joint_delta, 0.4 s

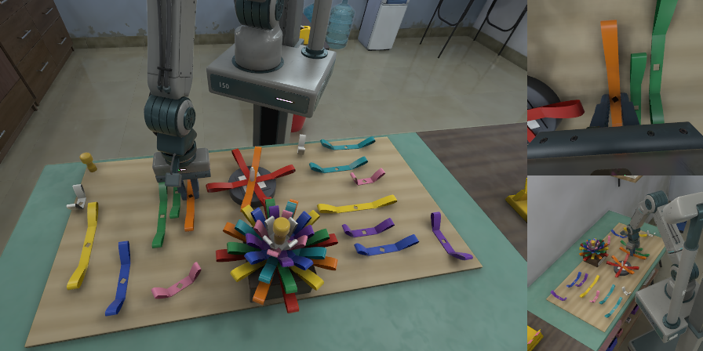R joints -1 44 3 110 -4 26 -26, 538 24 26, 0 0 -100, 53 -85 0, 17. Torso joints 592. Base. Camera 866 318 545, -64 -22 -74, -36 93 4

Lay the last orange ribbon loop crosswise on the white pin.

R464439471520545539602495 B500500500
